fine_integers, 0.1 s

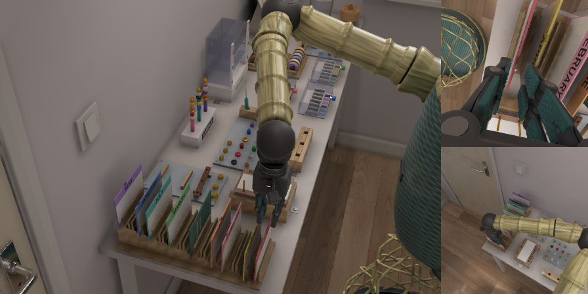R 505 176 158, -1 0 -100, 100 -10 -1, 22. Base. Camera 425 1061 1091, 17 -75 -64, -97 -23 1
50505,17591,15758,-23232,-21073,119,2200,0,0,0

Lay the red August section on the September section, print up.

50421,17572,14694,-23272,-21110,15,1600,-5,-1,-3
